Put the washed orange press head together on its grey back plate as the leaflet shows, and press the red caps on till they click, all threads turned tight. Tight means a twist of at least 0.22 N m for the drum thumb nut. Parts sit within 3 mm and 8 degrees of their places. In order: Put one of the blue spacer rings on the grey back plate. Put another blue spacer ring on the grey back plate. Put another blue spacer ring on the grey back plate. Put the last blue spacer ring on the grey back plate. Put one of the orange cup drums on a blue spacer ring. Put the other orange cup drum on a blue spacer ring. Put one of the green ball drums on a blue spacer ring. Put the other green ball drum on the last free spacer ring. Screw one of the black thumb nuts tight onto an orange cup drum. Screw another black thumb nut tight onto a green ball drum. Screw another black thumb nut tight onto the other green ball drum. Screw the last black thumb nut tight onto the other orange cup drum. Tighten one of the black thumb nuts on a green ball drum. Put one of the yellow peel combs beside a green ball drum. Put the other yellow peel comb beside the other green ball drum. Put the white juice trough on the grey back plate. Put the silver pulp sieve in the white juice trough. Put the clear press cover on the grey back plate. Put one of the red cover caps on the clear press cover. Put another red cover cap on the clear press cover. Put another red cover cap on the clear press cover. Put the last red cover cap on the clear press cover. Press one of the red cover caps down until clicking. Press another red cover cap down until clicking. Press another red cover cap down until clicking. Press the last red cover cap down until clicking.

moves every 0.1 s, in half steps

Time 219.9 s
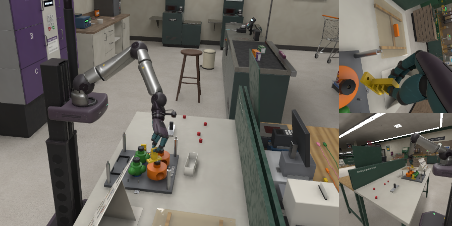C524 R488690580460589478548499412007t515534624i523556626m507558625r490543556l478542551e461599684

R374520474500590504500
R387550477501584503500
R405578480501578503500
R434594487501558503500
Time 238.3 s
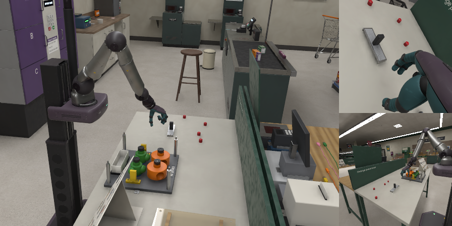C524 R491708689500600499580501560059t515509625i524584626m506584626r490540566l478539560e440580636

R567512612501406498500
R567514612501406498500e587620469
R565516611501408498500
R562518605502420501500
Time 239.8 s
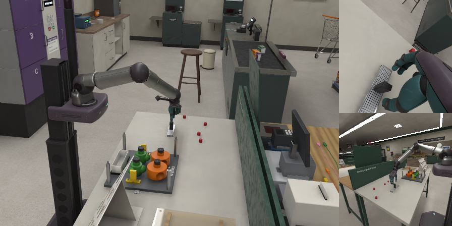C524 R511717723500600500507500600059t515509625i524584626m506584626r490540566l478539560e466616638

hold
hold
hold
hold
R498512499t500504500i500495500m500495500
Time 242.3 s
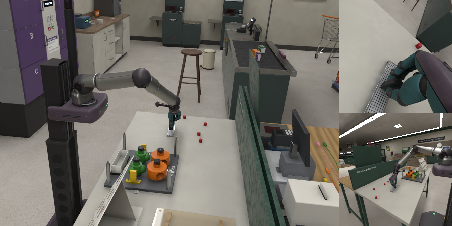C524 R511727723500600500508500600009t515531624i523556625m506555625r490540564l479540558e469623639

Rr500500497l501500497
R497488498t502518494i498492497m500492496r500500497
R495474497t501515496i499493498m500493497r500500497l500500498
R491456488500512500500t501512496m500494497r500500497l500500498
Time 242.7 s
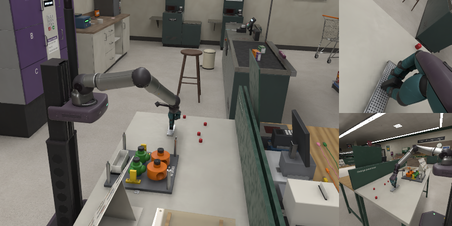C524 R511726722500600500508500600009t515532624i524556626m507556626r490540561l479539555e468622638

R484446475500532500500t501511497i499494498l500500498
R474444460500556500500t501510497i499495498m499495498r500501497l500501498
R469450450500576500500t501509498i499496498l500501498
R465458445500590500500
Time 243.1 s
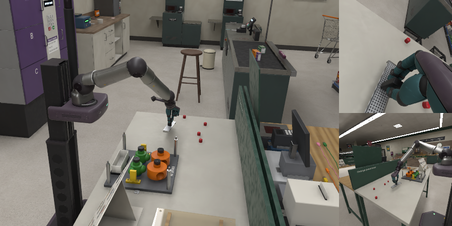C524 R508717717500600500534500594010t515531625i524556626m506556626r490541557l479540552e462606638

R463464440500596500500t500508498r499502499l500501499
R463468440500600500500i499496499m500496498l500501500
R465470436500600500500r500501501
R465470436498600499500r500500501
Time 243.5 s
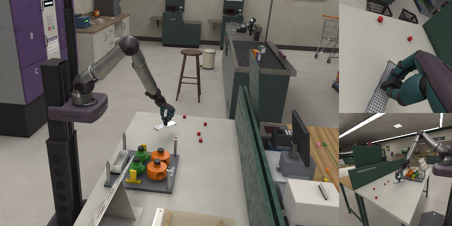C524 R502712707499600501580501560010t515531625i524556626m506556626r490543557l478541552e451584655

R464472433498600499500l501500501e428430638
R463472435498600499500r500500501e428448634
R462474434498600499500t501508498e427462627
R462478437498596499500e429474620
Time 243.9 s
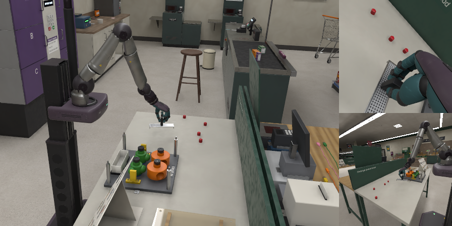C524 R496708698500600501599500512010t515531625i524556626m506556626r490542558l479541553e439574677

R463480440497592501500e435486606
R464482442497590501500e446492582
R464484442499590502500
R462484441499592502500
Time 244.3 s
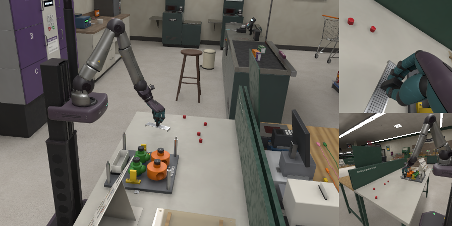C524 R490704686501600500588499452010t516531625i524556626m506556626r490542558l479541553e430571691

R460486440499594502500
R459486439499596502500
R459486439501598503500
R459484439501598503500
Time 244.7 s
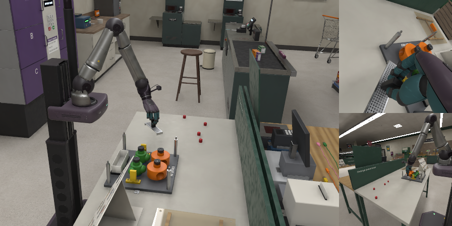C524 R484702676501600500555499416010t516531625i524556626m506556626r490542558l479541553e429570689

R459482435501598503500
R456480429501592503500
R447478412502570501500e494488467
R440474396500542500500
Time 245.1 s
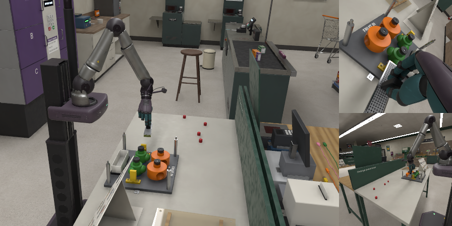C524 R476698663500600500496500400010t516531625i524556626m506556626r490542558l479541553e431570684

R430470384500518500500
R428470380
R429474379
R429480379
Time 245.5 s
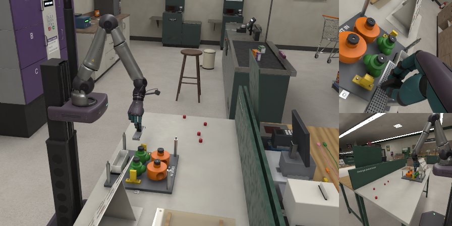C524 R464693643500600500488500401010t516531625i524556626m506556626r490542558l479541553e422564676

R427490378
R427502378e485492473
R430520381e520506481
R437540393
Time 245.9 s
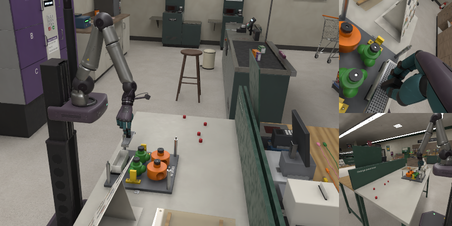C524 R452693623500600500488500401010t516531625i524556626m506556626r490542558l479541553e419562670

R450562418
R465574445
R482572471
R491558488
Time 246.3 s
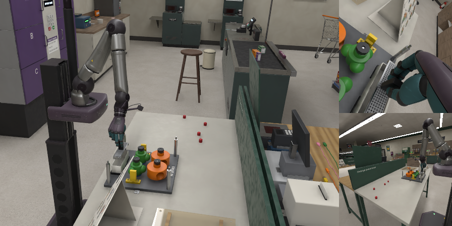C524 R445703612500600500489500401010t516531625i524556626m506556626r490542558l479541553e437571671

R495534497
hold
hold
R498500499
